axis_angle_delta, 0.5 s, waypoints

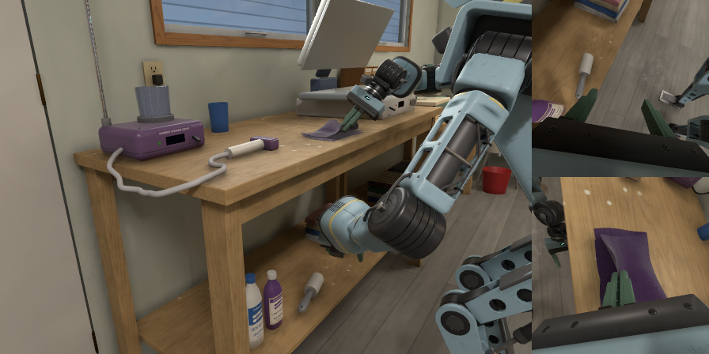R 497 22 885, 47 50 -73, 84 0 54, 2. L 417 155 530, 14 -62 -77, -98 -20 -1, 78. Camera -20 1035 1064, 61 -74 -28, -78 -63 -4

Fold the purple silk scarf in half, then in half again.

right position: 0.1 0.0 -0.4; gripper: 0.3
left position: 0.0 0.0 0.0
